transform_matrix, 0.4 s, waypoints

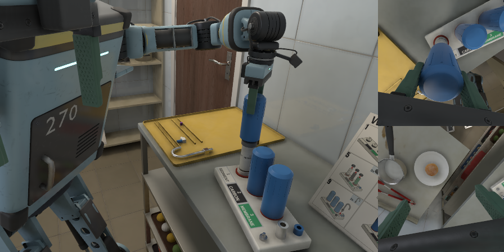R 320 -290 431, 0 0 -100, 0 100 0, 110. L 476 260 259, 0 0 -100, -17 -99 0, 57. Base. Camera 500 -466 536, -25 86 -44, 95 30 4
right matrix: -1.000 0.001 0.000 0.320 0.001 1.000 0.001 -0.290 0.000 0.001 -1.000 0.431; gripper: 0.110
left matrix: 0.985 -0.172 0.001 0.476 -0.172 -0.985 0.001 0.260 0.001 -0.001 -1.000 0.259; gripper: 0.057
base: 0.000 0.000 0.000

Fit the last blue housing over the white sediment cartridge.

left matrix: 0.985 -0.172 0.001 0.477 -0.172 -0.985 0.001 0.260 0.001 -0.001 -1.000 0.207; gripper: 0.048
